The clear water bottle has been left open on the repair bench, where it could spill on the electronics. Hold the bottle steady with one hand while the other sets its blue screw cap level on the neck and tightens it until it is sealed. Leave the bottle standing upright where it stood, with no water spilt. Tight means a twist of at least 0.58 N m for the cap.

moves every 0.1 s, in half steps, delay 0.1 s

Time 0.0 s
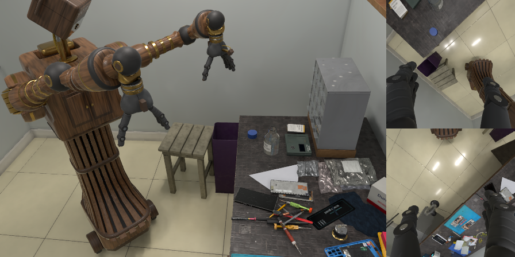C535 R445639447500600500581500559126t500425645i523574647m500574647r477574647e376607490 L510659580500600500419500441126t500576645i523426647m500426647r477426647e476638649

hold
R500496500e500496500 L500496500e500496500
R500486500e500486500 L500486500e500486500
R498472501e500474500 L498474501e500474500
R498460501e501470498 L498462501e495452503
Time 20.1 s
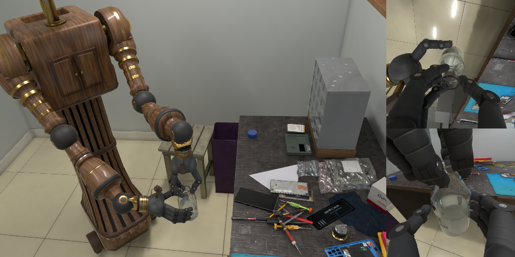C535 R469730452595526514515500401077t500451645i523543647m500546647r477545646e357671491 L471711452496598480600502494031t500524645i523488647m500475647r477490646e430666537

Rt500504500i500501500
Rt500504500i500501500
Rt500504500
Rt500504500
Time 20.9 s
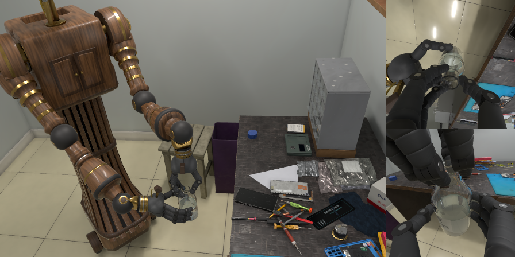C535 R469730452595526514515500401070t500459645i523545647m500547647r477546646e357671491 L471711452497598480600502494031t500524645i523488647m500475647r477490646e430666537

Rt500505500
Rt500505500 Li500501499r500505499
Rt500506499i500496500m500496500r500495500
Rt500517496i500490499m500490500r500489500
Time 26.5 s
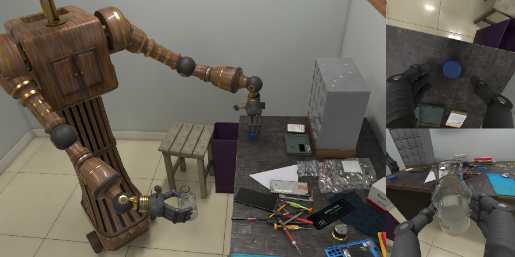C535 R469730452595526514515500401063t500464645i523543646m500545646r477545646e357671492 L550733574500600500503500600077t500548645i523453647m500453647r477453647e473662608

L495540503i500505500r500505500
L495544503i500505500m500505500r500505500
L496534501t500496500i500505500m500505500r500505500
L498518501500500500500t500496500i500505500m500505500r500505500
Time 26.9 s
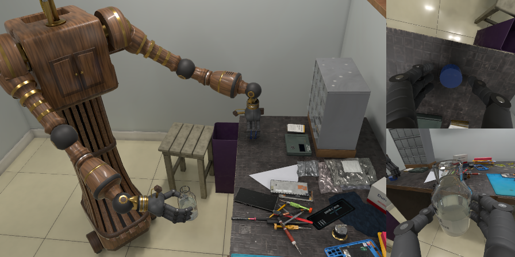C535 R469730452595527514515500401063t500464645i523543646m500545646r477545646e357671492 L549742575500600500503500600068t500544645i523458647m500458647r477458647e472664605

L498508501t500495500i500505500m500505500r500505500
Lt500495500i500505500m500505500r500505500
Lt500495500i500505500m500505500r500505500
Lt500495500i500505500m500505500r500505500
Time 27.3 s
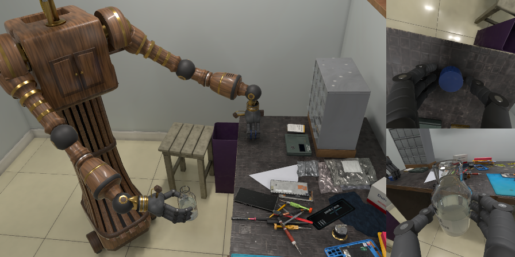C535 R469730452595526514515500401063t500464645i523543646m500545646r477545646e357671492 L549744575500600500503500600058t500540645i523464647m500464647r477464647e472664604

Lt500495500i500505500m500505500r500505500
Lt500495500i500505500m500505500r500505500
Lt500495500i500505500m500505500r500505500
Lt500495500i500505500m500505500r500505500
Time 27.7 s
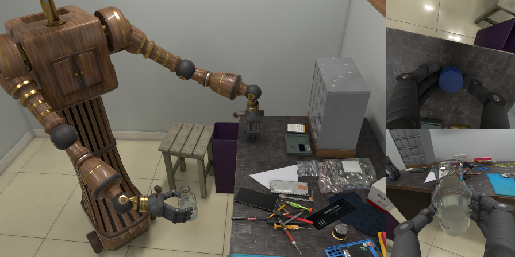C535 R469730452595526514515500401063t500464645i523543646m500545646r477545646e357671492 L549744575500600500503500600046t500534645i523470647m500470647r477470647e472664604

Lt500495500i500505500m500505500r500505500
Lt500500499i500505500m500501500r500505500
Lt500501500i500505500r500505500
Li500505500r500505500
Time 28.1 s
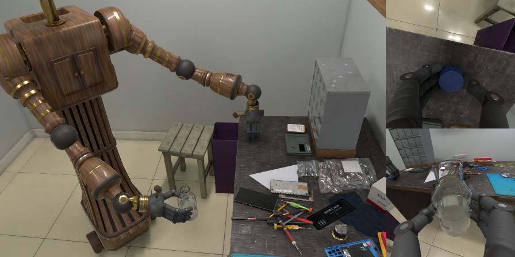C535 R469730452595526514515500401063t500464645i523543646m500545646r477545646e357671492 L549744575500600500503500600044t500533645i523476647m500471647r477476647e472664604

Li500505500r500505500
Li500505500r500505500
Li500505500r500505500
Li500505500r500501500
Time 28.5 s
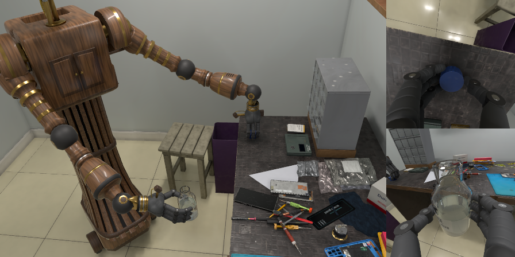C535 R469730452595526514515500401063t500464645i523543646m500545646r477545646e357671492 L549744575500600500503500600044t500534645i523482647m500471647r477481647e472664604

Li500505500
Li500505500
Li500505500
Li500501500r500502500
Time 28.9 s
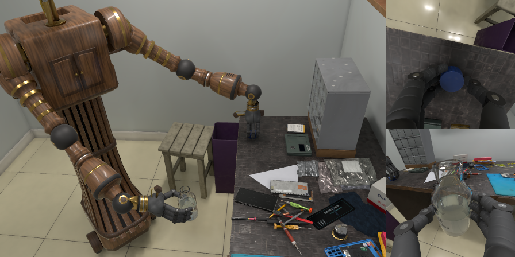C535 R469730452595526514515500401063t500464645i523543646m500545646r477545646e357671492 L549744575500600500503500600045t500534645i523486647m500472647r477481647e472664604

Lt500488498i500505498m500506499r500507498
Lt500478494i500509496m500511497r500511496
Li500510496m500511497
Lt500479494i500511496m500512497r500512496
hold
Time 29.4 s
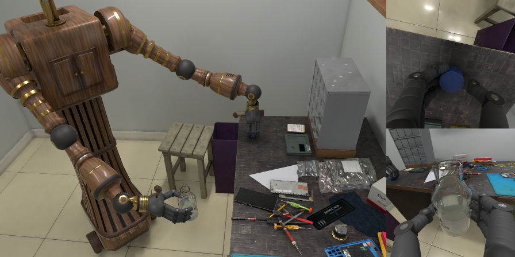C535 R469730452595527514515500401063t500464645i523543646m500545646r477545646e357671492 L549744575500600500503500600040t500531645i523488647m500473647r477482647e472664604

hold
L498486499
R498498501 L497472497500498500500
L494460493500492500500
R498500501502500501500 L490452486500484500500
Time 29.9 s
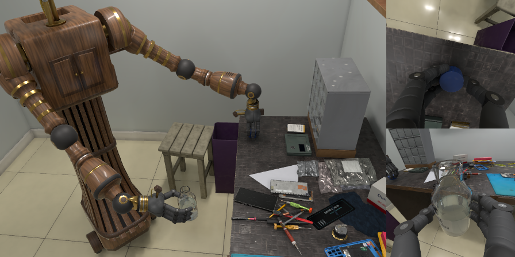C535 R469730452595526514515500401063t500464645i523543646m500545646r477545646e357671492 L549742574500600500503500600040t500531645i523488647m500473647r477482647e471664605

R498500501503500503500 L484450479500474500500
R498500501 L481456474498466501500
R497502503501500502500 L477466467498464501500t500477493i500511496m500513497r500513496
R497500503502500501500 L476474463501464502500t500476492i500512495m500514496r500514495
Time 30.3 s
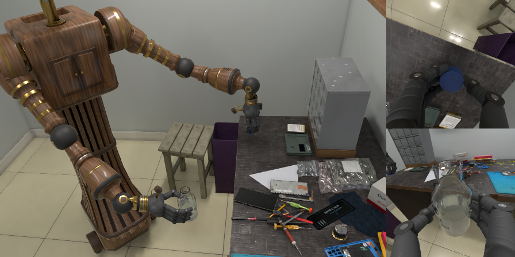C535 R469731452595528515515502401063t500464645i523543646m500545646r477545646e357671491 L547733570500600500487500599040t500531645i523488647m500473647r477482647e471664610

R499500502502500501500 L473480460501464502500t500474491i500513494m500515496
R500498500501500502500 L471482456500464500500
L471484456500464500500
R498498501 L471486456498464501500t500473491r500515495
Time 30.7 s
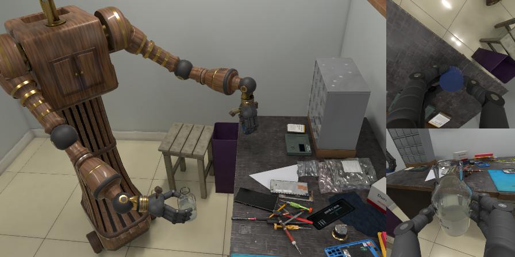C535 R468732452594529515515503401063t500464645i523543646m500545646r477545646e357671492 L540727561500600500457500590040t500531645i523489646m500474647r477482647e469667608

L472486458498464501500
L472486458500464500500t500472490i500514494m500516495r500516494
L471486456500464500500
L472484458500464500500
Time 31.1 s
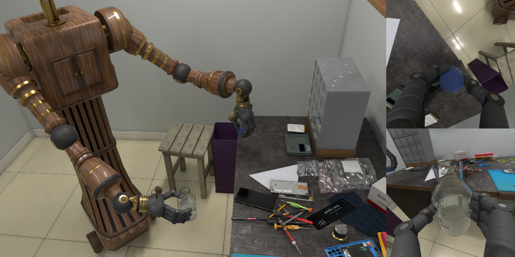C535 R468732452594529515515503401063t500464645i523543646m500545646r477545646e357671492 L534724551500600499434500575040t500531645i523489646m500474647r477483647e467669604

L470484458500464500500
L470486458500464500500
L471486456500464500500
L471486456500464500500
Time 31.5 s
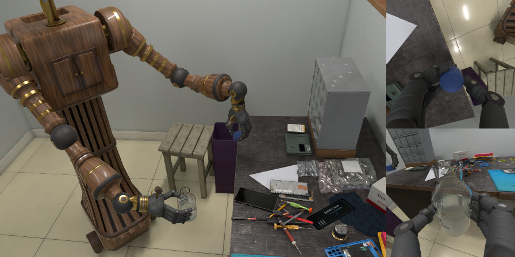C535 R468732452594529515515503401063t500464645i523543646m500545646r477545646e357671492 L528721541500600500416500554040t500531645i523489646m500474647r477483647e464672599

L471484456500464500500
L472486458500464500500
L472486458500464500500
L470484458499464498500
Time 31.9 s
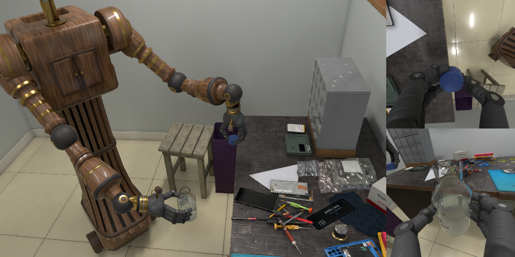C535 R468732452594529515515503401063t500464645i523543646m500545646r477545646e357671492 L522718532500600500404500529040t500531645i523489646m500474647r477483647e461674591

L470484456499464498500
L471486456500464500500
L471486456500464500500
L470486458500464500500
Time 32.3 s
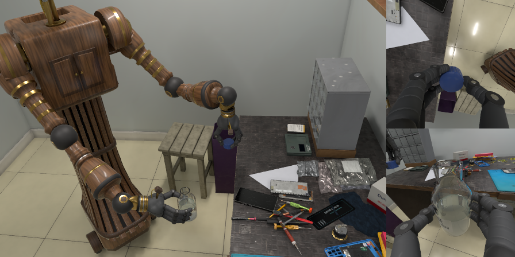C535 R468732452594529515515503401063t500464645i523543646m500545646r477545646e357671492 L516715522501600500400501501040t500531645i523489646m500474647r477483647e458676583

L472484458500464500500
L472484458500464500500
L470486458500464500500
L471486456500464500500
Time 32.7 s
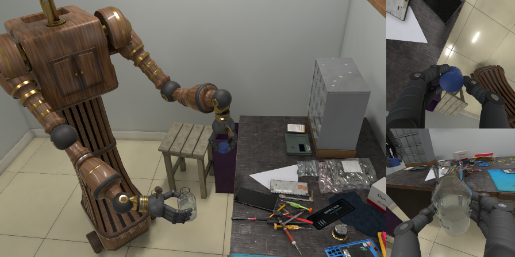C535 R468732452594529515515503401063t500464645i523543646m500545646r477545646e357671492 L509713512501600500404501473040t500531645i523489646m500474647r477483647e454676574

L471484456500464500500
L472486458500464500500
L472486458499464498500
L470484458499464498500
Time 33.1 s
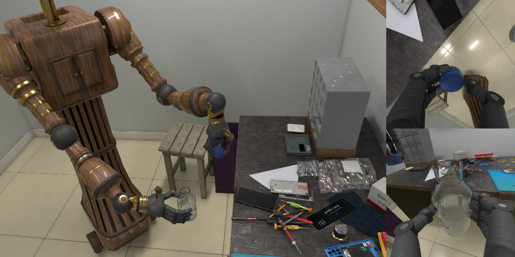C535 R468732452594529515515503401063t500464645i523543646m500545646r477545646e357671492 L503710502501600501415501447040t500531645i523489646m500474647r477483647e450675565

L470484456500464500500
L471486456500464500500
L472486458500464500500
L472484458500464500500
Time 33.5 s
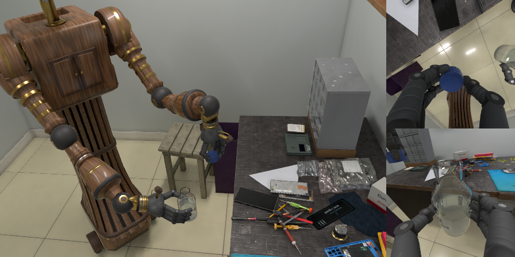C535 R468732452594529515515503401063t500464645i523543646m500545646r477545646e357671492 L497707493501600501433501426040t500531645i523489646m500474647r477483647e445673556

L470484458500464500500
L472484458500464500500
L472486458500464500500
L471484456499464498500
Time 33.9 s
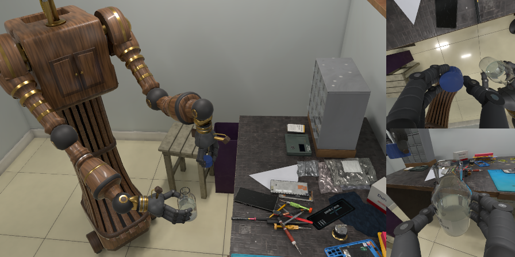C535 R468732452594529515515503401063t500464645i523543646m500545646r477545646e357671492 L491704483500600502456502410040t500531645i523489646m500474647r477483647e441670548

L470486456499464498500
L470488458500464500500
Rt500528492 L472490458500464500500
L471492456500464500500
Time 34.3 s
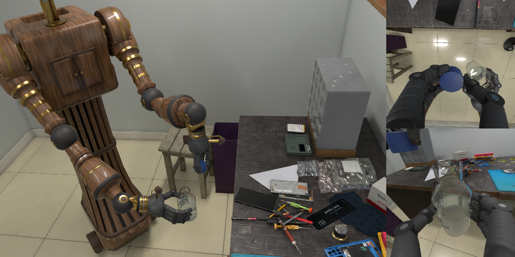C535 R468732452594529515515503401063t500464645i523543646m500545646r477545646e357671492 L485701474500600502483502402040t500531645i523489646m500474647r477483647e438665541

L471494456500464500500
L470496456498464501500
L473498460498468501500
L473500462500472500500
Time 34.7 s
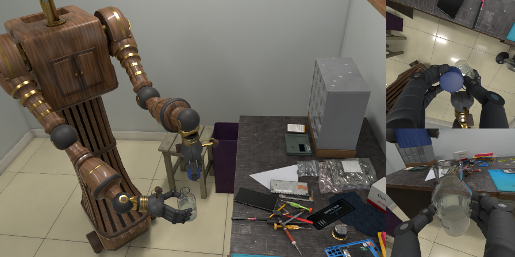C535 R468732452594529515515503401063t500464645i523543646m500545646r477545646e357671492 L478700464499600502511502401040t500531645i523489646m500474647r477483647e435659534

L473500462500484500500
L473500460
L480500470
L487498483i500513494
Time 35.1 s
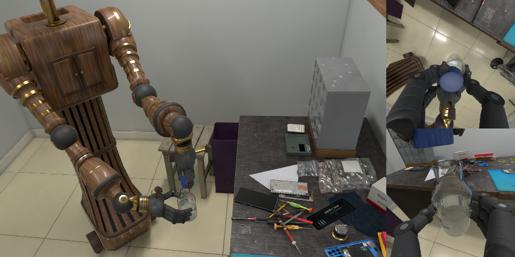C535 R468732452594529515515503401063t500464645i523543646m500545646r477545646e357671492 L473701455499600502524502403040t500531645i523489646m500474647r477483647e433653529

L496502493
L500506500
L501508502
L499508502
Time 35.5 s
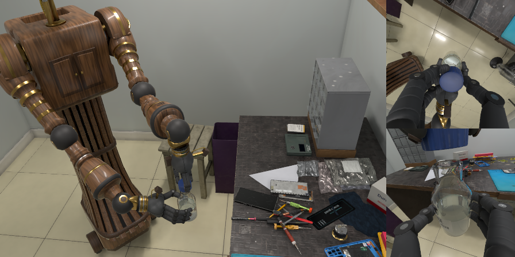C535 R468732452594529515515503401063t500464645i523543646m500545646r477545646e357671492 L471701452499600502523502403040t500531645i523489646m500474647r477483647e433650527

L499506502
L499504502
hold
L500498500500498500500
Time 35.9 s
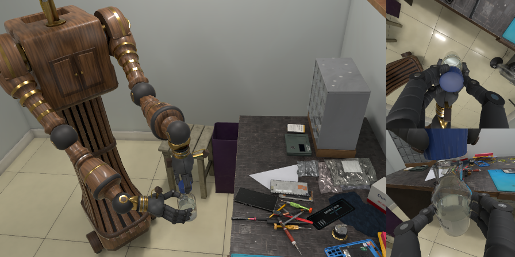C535 R468732452594529515515503401063t500464645i523543646m500545646r477545646e357671492 L471703452499600502523502403040t500531645i523489646m500474647r477483647e432651527

L500498500
hold
hold
hold
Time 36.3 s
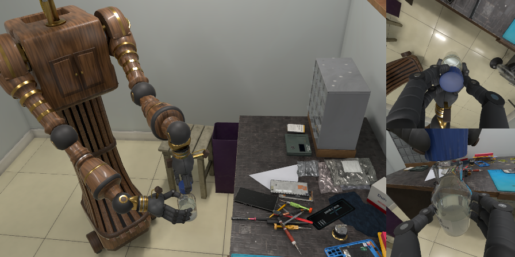C535 R468732452594529515515503401063t500464645i523543646m500545646r477545646e357671492 L471704452499600502524502403040t500531645i523489646m500474647r477483647e433651527

L496498501
L494500500
L494504500498500499500
L496506501
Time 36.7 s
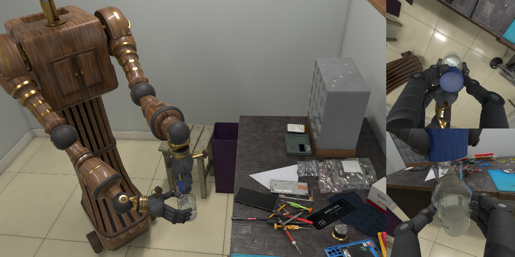C535 R468732452594529515515503401063t500464645i523543646m500545646r477545646e357671492 L471704452499600502524502403040t500531645i523489646m500474647r477483647e432651527

L498504501
L500504500
L500506500
L499508502
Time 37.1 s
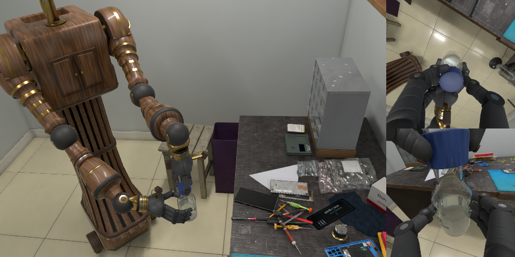C535 R468732452594529515515503401063t500464645i523543646m500545646r477545646e357671492 L470705452499600501524501403040t500531645i523489646m500474647r477483647e432652528

L499508502
L499508502
L500508500
L498510501
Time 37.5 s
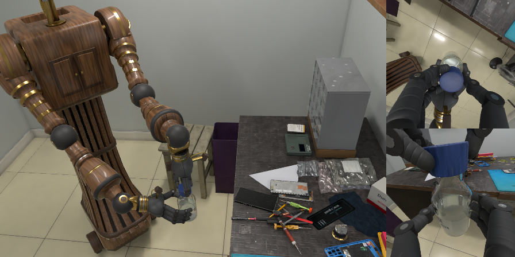C535 R468732452594529515515503401063t500464645i523543646m500545646r477545646e357671492 L470707452499600501524501403040t500531645i523489646m500474647r477483647e432652528

L498506501i500512495r500517493
L499506502
L501504502
hold
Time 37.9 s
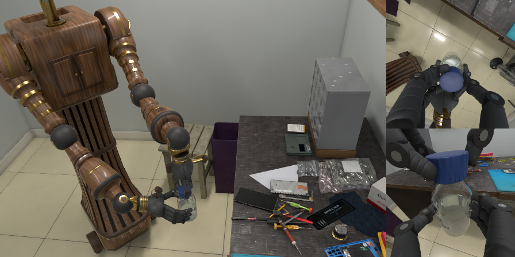C535 R468732452594529515515503401063t500464645i523543646m500545646r477545646e357671492 L470709452499600501524501403040t500531645i523489646m500474647r477483647e432653528

hold
L498500501
hold
L498500501500512500500
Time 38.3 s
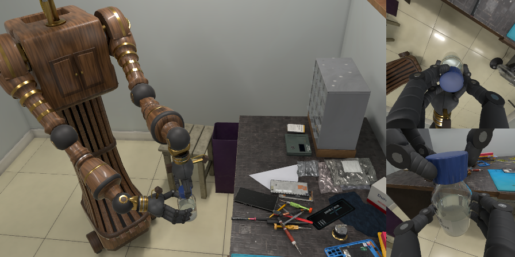C535 R468732452594529515515503401063t500464645i523543646m500545646r477545646e357671492 L471710452499600501524501403040t500531645i523489646m500474646r477483647e432652528

L500500500500534500500
L500500500500562500500
L500500500500586500500
L500500500500600500500
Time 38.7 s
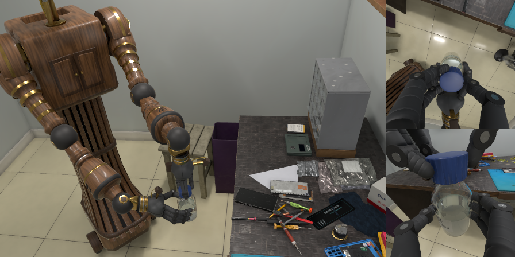C535 R468732452594529515515504401063t500464645i523543646m500545646r477545646e357671492 L471710452500600501499501400040t500531645i523489646m500474646r477483647e432652528

L499500498500604500500
L499500498498604501500
L499500498498604501500
L499502498499604498500
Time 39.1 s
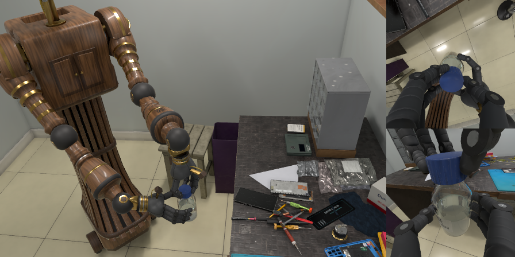C535 R468732452594529515515503401063t500464645i523543646m500545646r477545646e357671492 L471710451500600501430501429040t500531645i523489646m500474646r477483647e432651527

L498500499499604498500
L498500499500602500500
L498500499500600500500
L498502499498600501500
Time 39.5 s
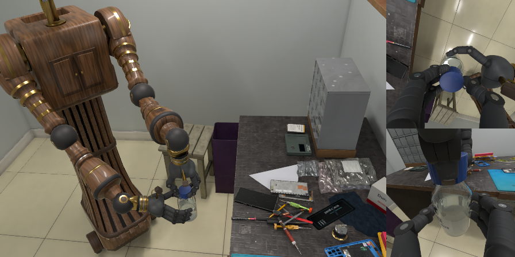C535 R468732452594529515515503401063t500464645i523543646m500545646r477545646e357671492 L471710451501600500400501500040t500531645i523489646m500474646r477483647e432652527

L496502499498600501500
L496500501499598498500
L496500501499598498500
L496502501500598500500
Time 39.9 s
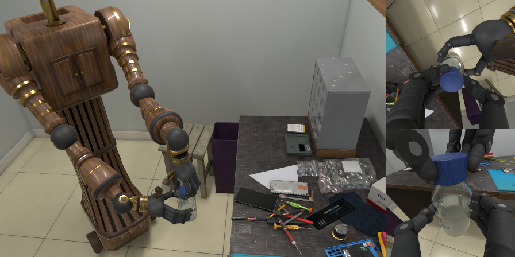C535 R468732452594529515515504401063t500464645i523543646m500545646r477545646e357671492 L470710450501600499427501568040t500531645i523489646m500474646r477483646e431653528

L496502501500598500500
L497500503498598501500
L497500503498598501500
L499500502500600500500
